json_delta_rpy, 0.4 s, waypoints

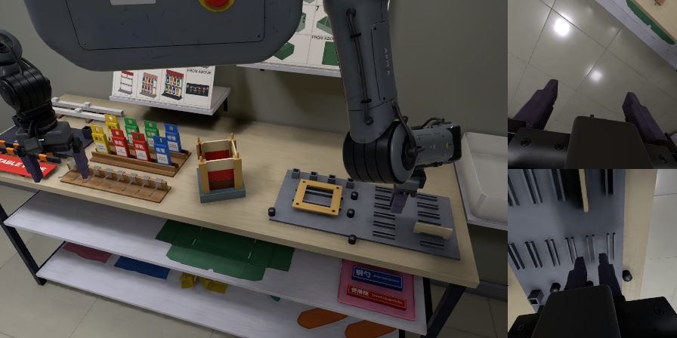R 117 -509 879, 0 1 -100, -94 33 0, 20. L 150 320 1050, 0 0 -100, 0 -100 0, 94. Base. Camera -544 -45 1555, 79 -9 -61, -12 -99 -1

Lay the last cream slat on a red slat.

{"right": {"position": {"x": -39.0, "y": -93.8, "z": -19.7}, "rotation": {"roll": 0.0, "pitch": -0.1, "yaw": -4.7}}, "left": {"position": {"x": 0.3, "y": -0.1, "z": -0.1}}, "base": {"forward": 0.0, "left": 0.1, "turn_left": 0.0}}
